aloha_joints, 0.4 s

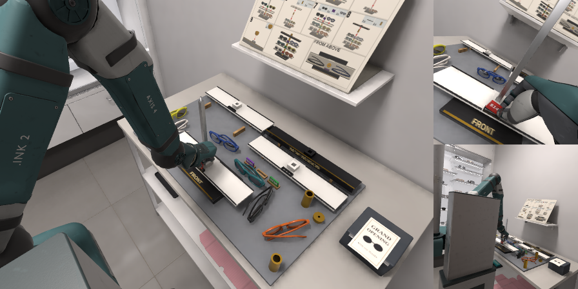R joints 76 35 134 -30 23, 199 -446 103, 25 -5 -97, -7 -100 4, 0, tips 15 39 124, 16 55 126, 7 44 66. Torso joints 719. Base. Camera -237 -165 712, 55 -43 -71, -65 -76 -3
[1.327, 0.617, 2.332, -0.529, 0.395, 0.00, 0.015, 0.039, 0.124, 0.016, 0.055, 0.126, 0.007, 0.044, 0.066, 0.719, 0.000, 0.000, 0.000]

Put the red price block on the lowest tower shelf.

[1.329, 0.631, 2.329, -0.540, 0.393, 0.00, 0.015, 0.046, 0.122, 0.017, 0.048, 0.123, 0.007, 0.044, 0.065, 0.719, 0.000, 0.000, 0.000]
